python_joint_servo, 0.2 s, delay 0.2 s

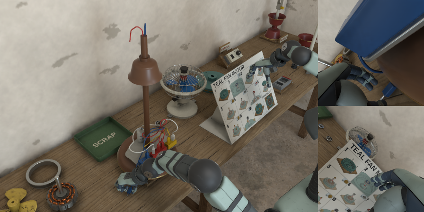R joints 170 19 31 76 59 -49 -41, 500 -241 313, 0 0 -100, 100 0 0, 81, tips 13 -10 103, 18 89 104, 3 90 105, -11 90 102. L joints 151 23 3 101 34 -5 2, 552 391 30, 2 5 -100, -82 -56 -5, 28, tips 13 -19 104, 20 -60 105, 5 -60 105, -8 -34 55. Torso joints 475. Camera -159 769 1060, 63 -47 -61, -60 -80 0
right.servo_j([2.967, 0.325, 0.542, 1.320, 1.032, -0.853, -0.716])
right.gripper.move(0.081)
right.move_thumb(0.013, -0.010, 0.103)
right.move_index(0.018, 0.089, 0.104)
right.move_middle(0.003, 0.090, 0.105)
right.move_ring(-0.011, 0.090, 0.102)
left.servo_j([2.632, 0.393, 0.054, 1.770, 0.592, -0.079, 0.027])
left.gripper.move(0.028)
left.move_thumb(0.013, -0.019, 0.104)
left.move_index(0.020, -0.060, 0.105)
left.move_middle(0.005, -0.060, 0.105)
left.move_ring(-0.008, -0.034, 0.055)
torso.move(0.475)

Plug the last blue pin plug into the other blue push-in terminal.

right.servo_j([2.968, 0.326, 0.543, 1.321, 1.032, -0.853, -0.716])
left.servo_j([2.565, 0.371, 0.083, 1.751, 0.584, -0.052, 0.060])
left.gripper.move(0.016)
left.move_thumb(0.013, -0.025, 0.104)
left.move_index(0.020, -0.052, 0.105)
left.move_middle(0.005, -0.054, 0.105)
left.move_ring(-0.008, -0.033, 0.056)
